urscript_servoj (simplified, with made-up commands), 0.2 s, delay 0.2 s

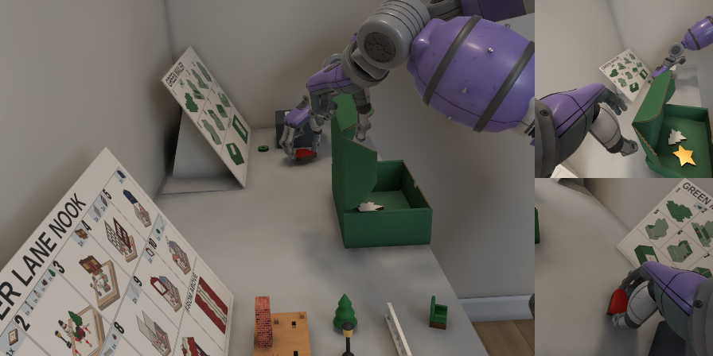R joints 96 49 -91 56 105 -33 -26, 641 -348 806, 1 2 -100, 93 37 2, 41, tips 15 17 124, 25 78 126, 6 70 124, -10 42 57. L joints 86 32 -39 82 82 -72 -11, 602 81 1014, -7 -32 -95, -66 72 -19, 62, tips 15 -8 124, 24 -85 125, 7 -85 125, -10 -40 67. Torso joints 422. Base. Camera 707 864 1273, 2 -92 -40, -100 1 -7
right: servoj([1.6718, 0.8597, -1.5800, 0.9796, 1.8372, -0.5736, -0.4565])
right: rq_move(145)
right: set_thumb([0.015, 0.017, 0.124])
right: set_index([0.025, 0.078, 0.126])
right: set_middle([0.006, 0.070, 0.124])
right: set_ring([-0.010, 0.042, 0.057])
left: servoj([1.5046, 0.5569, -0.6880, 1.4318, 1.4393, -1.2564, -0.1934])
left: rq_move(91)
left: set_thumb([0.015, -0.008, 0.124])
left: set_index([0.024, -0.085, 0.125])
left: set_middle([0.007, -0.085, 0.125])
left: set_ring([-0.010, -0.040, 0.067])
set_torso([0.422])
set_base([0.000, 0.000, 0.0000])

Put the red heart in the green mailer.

right: servoj([1.8800, 1.0351, -1.8082, 1.4250, 1.4370, -0.5213, 0.1652])
right: rq_move(184)
right: set_thumb([0.017, 0.036, 0.121])
right: set_index([0.023, 0.064, 0.123])
right: set_middle([0.006, 0.065, 0.122])
right: set_ring([-0.010, 0.042, 0.056])
left: servoj([1.5099, 0.5579, -0.6867, 1.4351, 1.4396, -1.2596, -0.1894])
set_torso([0.420])
